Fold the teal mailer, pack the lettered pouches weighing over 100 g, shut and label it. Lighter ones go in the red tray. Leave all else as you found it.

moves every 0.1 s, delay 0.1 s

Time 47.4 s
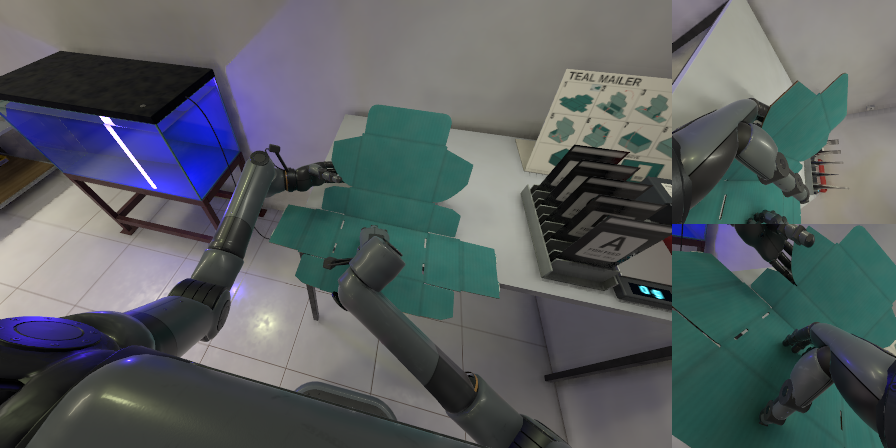C553 R518646332501600508517492598096t517488621i529606623m506608624r482607621e567625237 L503620380592484464460459418096t517513622i529399625m506393625r482393621e438616287

L495494486516513499500
L495498491516512499500
L495499492516511500500i500505501
Rm500473502 L495500491517511502500i500504501
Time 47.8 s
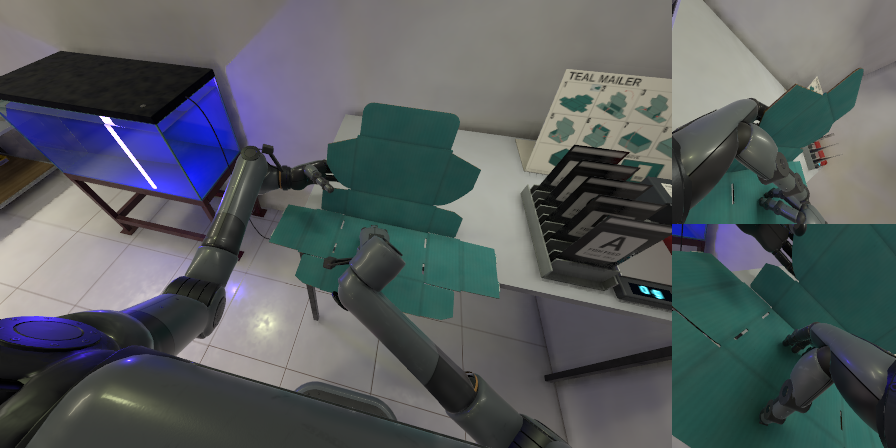C553 R518646332501600507517492598096t517489622i529606623m506608624r482607621e567625237 L501617372585492447447476419096t517513622i528402626m506393625r482393621e436614289

Rt500503500 L496500491517510503500i500503500
L496502491517510504500i500502500
L496503491517510504500
Rm500473503 L497504492516510504500i500503501
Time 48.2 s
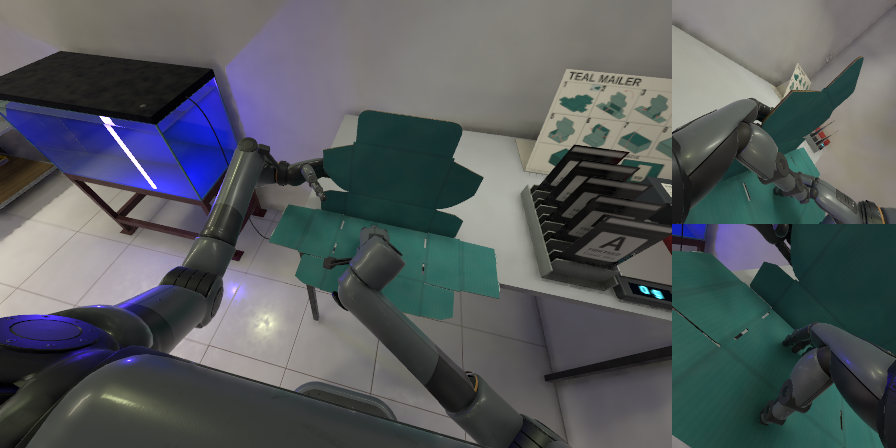C553 R518647332501600507517492598096t517489621i529606623m506608624r482607621e567625237 L499618367574512434434496425096t517513622i528403626m506393625r482393621e435612293

L497504492516509504500
L498505491517509504500
L498506489517509505500i500502500
Rm500472502 L499507488517509505500i500501500
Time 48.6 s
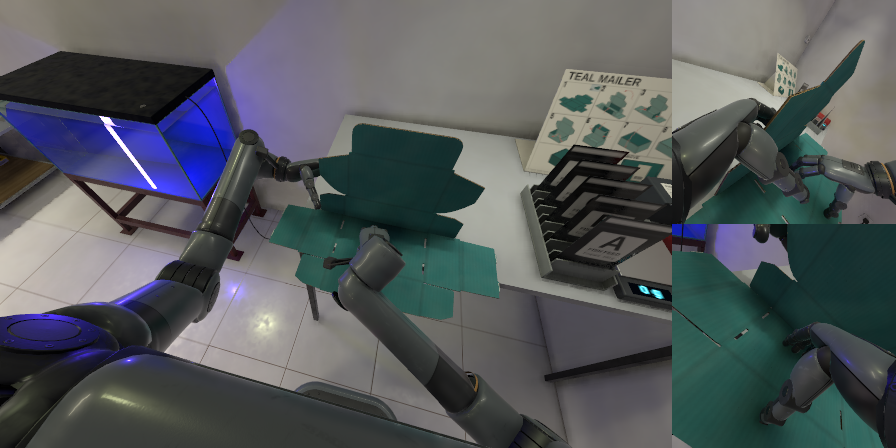C553 R518646332501600507517492598096t517489621i529606623m506608625r482607621e567625237 L497620363564533431424510435096t517513622i528403626m506393625r482393621e433610294

L499509487517509505500i500499499
L501511488516509505500
L502512489516509505500
L505516492516510506500
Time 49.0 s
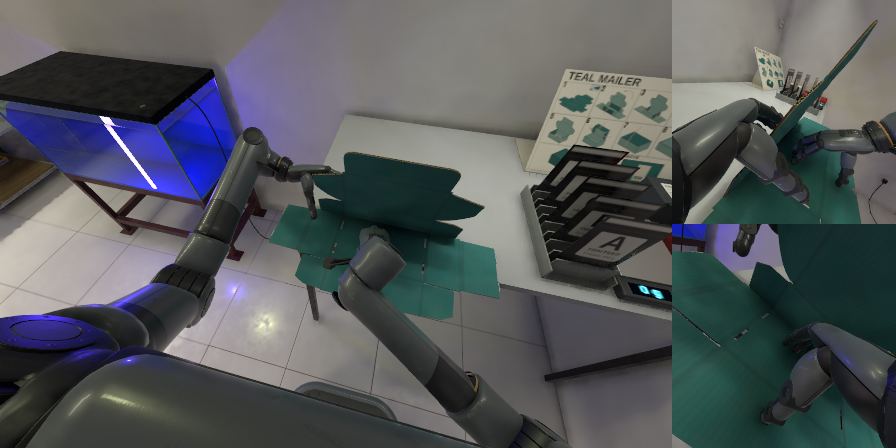C553 R518646332501600507517492598096t517489621i529606623m506608625r482607621e567625237 L496623358553553434417518447096t517513622i528402625m506393625r482393621e431611293

L508520494515511506500i500503501
L515526496513513507500i500504501
Rt501503501 L520529496511513509500i500505501
Rm500471502 L514523496513509510500i500504501
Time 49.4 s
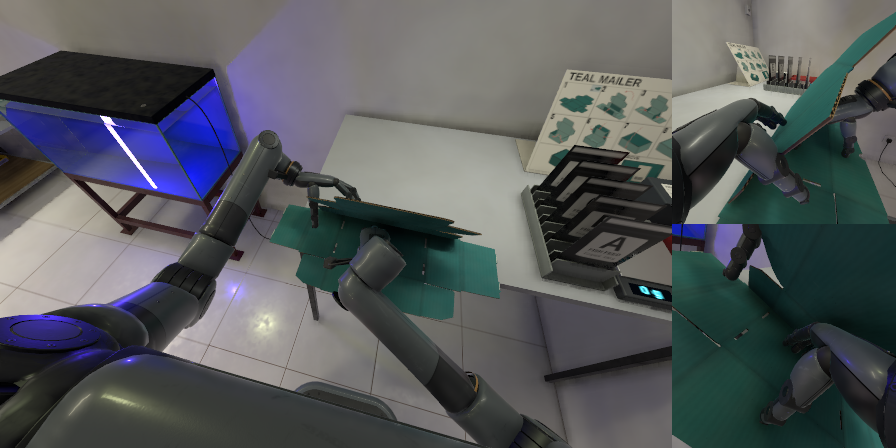C553 R518646332502600507517492598096t517489621i529606623m506608625r482607621e567625237 L498631355539571441409522465096t517513622i528401625m506393625r482393621e433611294

L507515494515505509500i500504501
L502510494510502507500i499505502
Li499508502
Rm500471501
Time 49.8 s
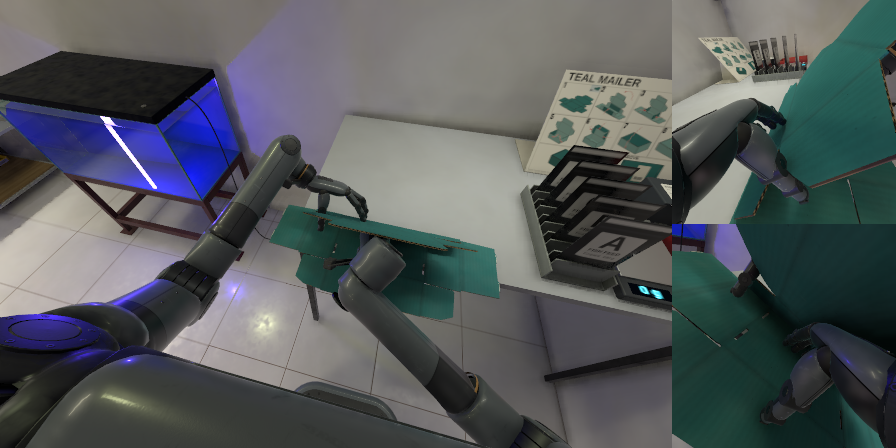C553 R518647332502600508517492598096t517489622i529606623m506608625r482607621e567625237 L502637354525585453404517479096t516513622i528400625m506393625r482393621e433611294

L502507498t502500500i499510502
L497493510497499506500
L491479523495495507500t502498501i499510502m500502500r500501500
Rt502502500 L488479534492492506500
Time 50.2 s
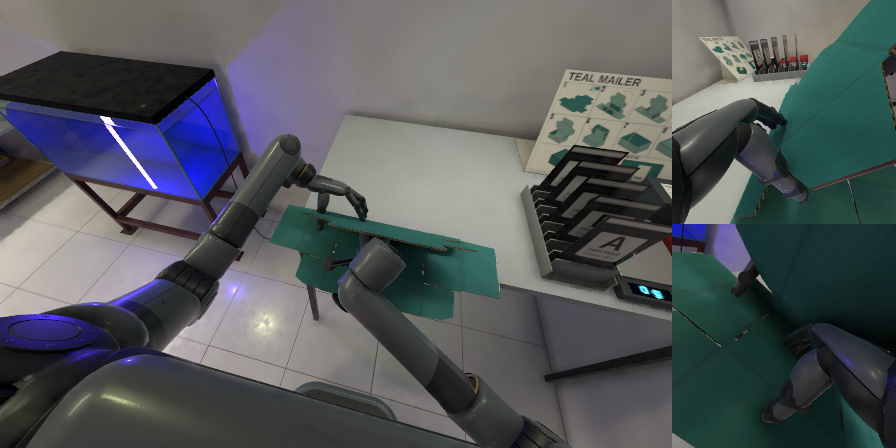C553 R518646332502600508517492598096t517490622i529606623m506606625r482607621e567625237 L501636355524585453404514478096t517513622i528403626m506393625r482393621e433610295

Rm500474501 L489490536489490503500t500497501i499506501m500503500r500503500
L492498535487489502500i500504501
Rt501502501m500475501 L493501534487487501500i500497500m500503500r500502500
L491502531489486499500t499498500i501490498m500503500r500503500
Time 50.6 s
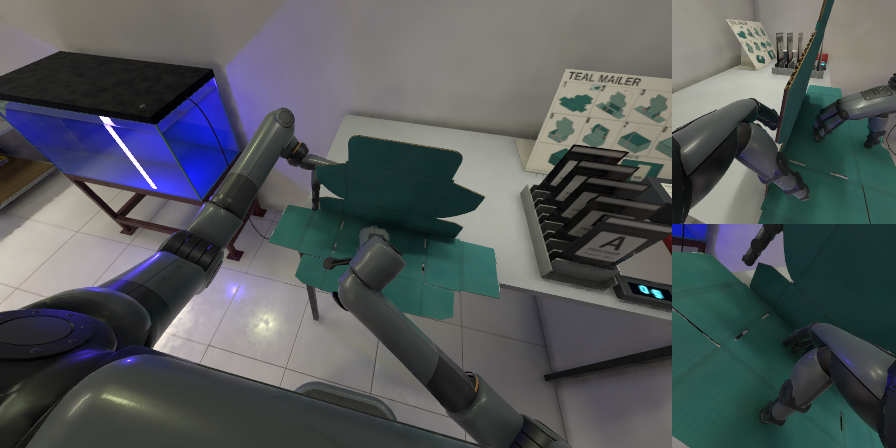C553 R518646332501600508516492598096t518490621i529606623m506605625r482607621e567624237 L497630369526578444407505463090t518510623i527411627m506396624r482396621e436601305

Rm500476501 L486502527491485499500t499495501i501492498
Rm500477501 L479502524494483499500t499495501i501494498m500501500r500504500
L474503522497481499500t500488502i500501500m500503500r501506500
L474505519499480498500t500498500i500499499r500502500
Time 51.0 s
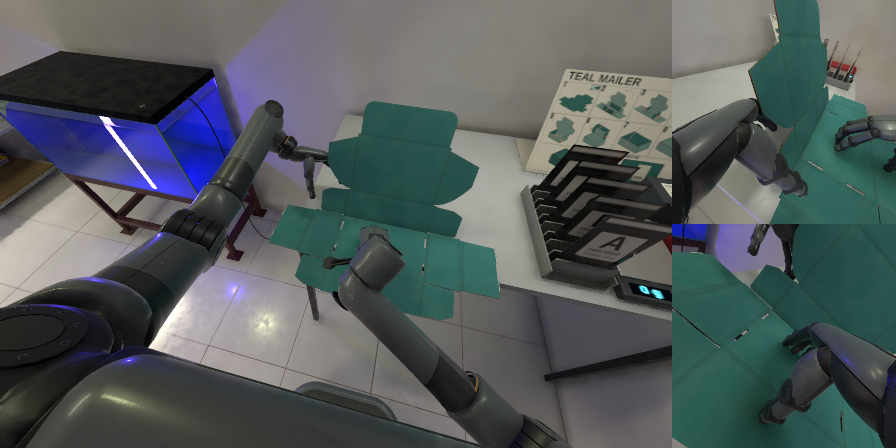C553 R518646332501600508516492598096t518489622i529606623m506605625r482607621e567624237 L491630380540570441418499443089t517506624i528402625m506398624r483399621e437595310

Rm500478502 L478504518499481498500t500498499i500503499m500505500r500505500
Rt501503500 L487505516499482499500t500500499m500505500
Rm500479502 L496505515500484501500t500497500i500504500m500505500r500505500
Rt501503501 L502507515501485502500t500496500i500505500m500505500r500504500
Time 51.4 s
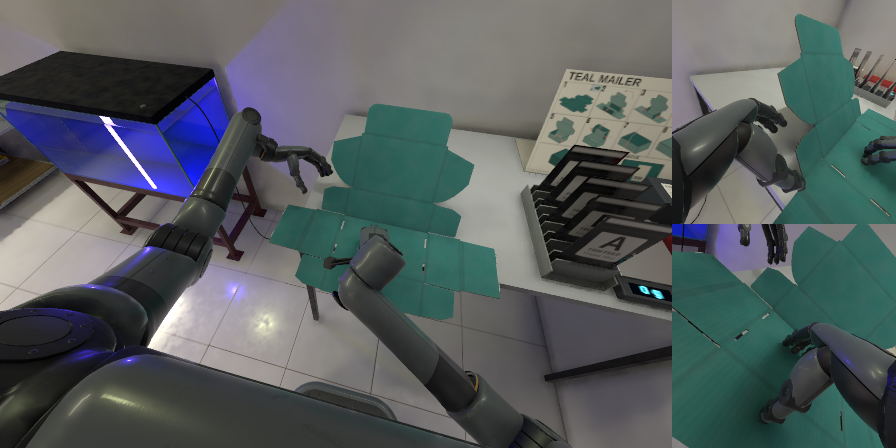C553 R518646332501600507516492598096t518490622i529606623m506605624r482607621e567624237 L483631388557568453437500422080t517501624i528405625m506404624r483405621e431600305

L504508516502485503500t500492501i500505501m500502500r500505500
Rt500503501 L505509516502486503500t501480500i499511501m500505500r500504500
Rm500479503 L504509515502487503500t500498500i500503500
Rm500480503 L503506511501491502500t500493500i500506500m500505500
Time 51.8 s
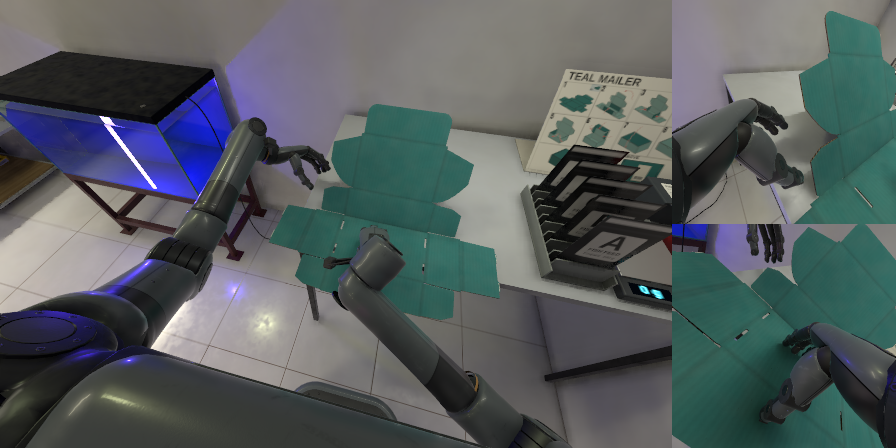C553 R518646332501600507516493598096t518490622i529606623m506606624r482607621e567624237 L484634395563571468455499411065t517491624i527412625m506408624r484411621e431604301

Lt500508499i500497499m500502500
hold
Rm500480503
Li500499500
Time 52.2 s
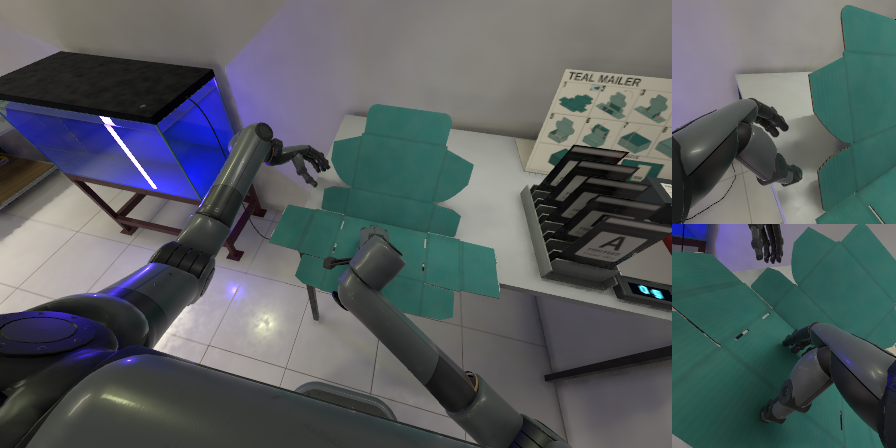C553 R518646332501600507516493598096t517491622i529606623m506606625r482607621e567625237 L484635397564572474463500407063t517492624i527413625m506412624r484411621e432605300

hold
hold
Rm500481503
hold
hold
hold
hold
hold
Rm500482503
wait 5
Rm500483503
Rt501502501
hold
hold
Rt501501500
hold
hold
hold
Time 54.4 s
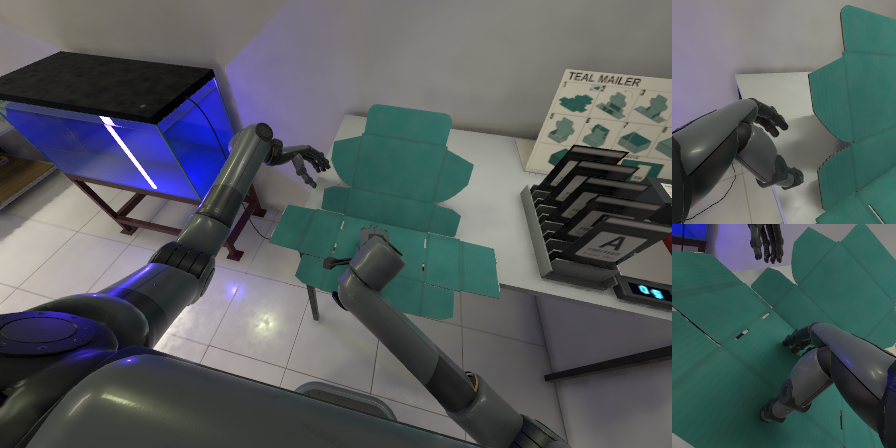C553 R518646332501600507516493598096t517491622i529606623m506607625r482607621e567625237 L484635397564572474462500407066t517494623i527412625m506412624r484411621e432605300

hold
Rm500484503
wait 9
Rm500485502
hold
hold
Rm500485503 L518516501500497501500t500498500i500501500m500501500r500501500
L533527500501494502500t500495500i500502500r500505500
L530523495501493502500t500486500i499507500m500504500
L516509490500494500500t500498500i500501500m500501500r500503500
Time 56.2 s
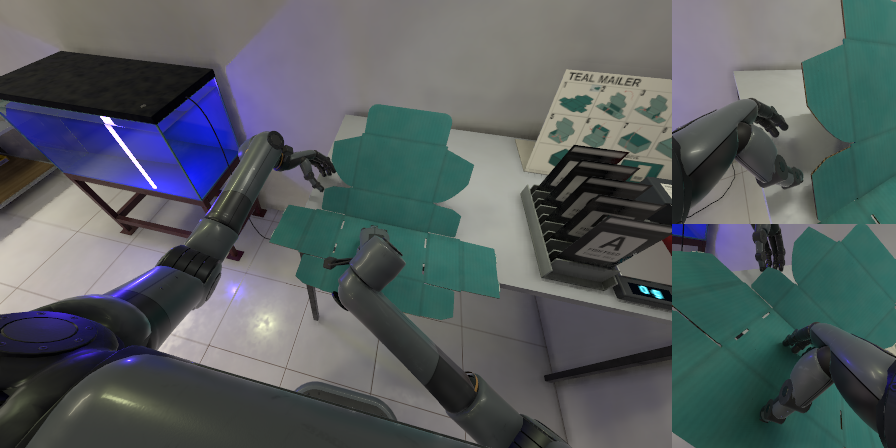C553 R518646332501600507516493598096t517491622i529606623m506607624r482607621e567625237 L491641397564573477466500406063t517493623i527413625m506413624r484413621e435607299

L502497475498499497500t500491500i500506500m500504500
L498487463497506494500t500505500i500499500m500501500
L505482465497512493500t500506500
L515484473496515492500i500499500r500501500
